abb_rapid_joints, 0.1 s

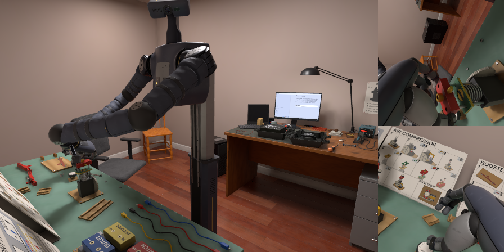R joints 6 60 -38 91 -19 17 89, 499 -280 983, 29 51 -81, 83 29 47, 46, tips 15 16 124, 24 77 126, 7 77 126, -10 40 66, -21 39 60. L joints 59 14 -78 62 114 -76 -144, 490 -52 1011, 14 -59 -79, 97 23 0, 38, tips 15 -11 124, 15 -82 126, 6 -45 63, -10 -42 56, -22 -42 51. Torso joints 907. Base. Camera 637 978 1383, -54 -81 -23, -83 56 -2
T_ROB_R: MoveAbsJ [5.9,60.3,-38.5,91.1,-19.1,16.6,89.4], vmax, fine, tool0;
T_ROB_R: g_MoveTo 46.0;
T_ROB_R: Set_thumb [15.2,16.1,124.5];
T_ROB_R: Set_index [24.0,77.2,125.7];
T_ROB_R: Set_middle [6.6,77.1,125.5];
T_ROB_R: Set_ring [-9.7,39.9,66.1];
T_ROB_R: Set_little [-21.2,38.8,59.6];
T_ROB_L: MoveAbsJ [58.8,14.2,-77.9,62.2,113.5,-75.9,-144.4], vmax, fine, tool0;
T_ROB_L: g_MoveTo 37.6;
T_ROB_L: Set_thumb [15.2,-10.8,124.4];
T_ROB_L: Set_index [15.4,-82.1,125.6];
T_ROB_L: Set_middle [6.3,-44.7,62.8];
T_ROB_L: Set_ring [-10.0,-42.1,56.2];
T_ROB_L: Set_little [-21.7,-41.6,51.0];
Set_torso [906.7];
Set_base [0.0,0.0,0.0];

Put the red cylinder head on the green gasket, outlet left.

T_ROB_R: g_MoveTo 46.3;
T_ROB_R: Set_thumb [15.1,16.2,124.5];
T_ROB_R: Set_index [24.0,77.0,125.7];
T_ROB_R: Set_middle [6.6,77.9,125.4];
T_ROB_R: Set_ring [-9.8,39.8,66.1];
T_ROB_R: Set_little [-21.0,38.8,59.6];
T_ROB_L: MoveAbsJ [58.4,13.8,-77.9,61.3,113.3,-75.9,-145.0], vmax, fine, tool0;
T_ROB_L: g_MoveTo 22.4;
T_ROB_L: Set_thumb [16.0,-29.5,122.4];
T_ROB_L: Set_index [17.2,-64.2,123.5];
T_ROB_L: Set_ring [-10.5,-41.6,56.7];
T_ROB_L: Set_little [-21.1,-40.7,51.7];
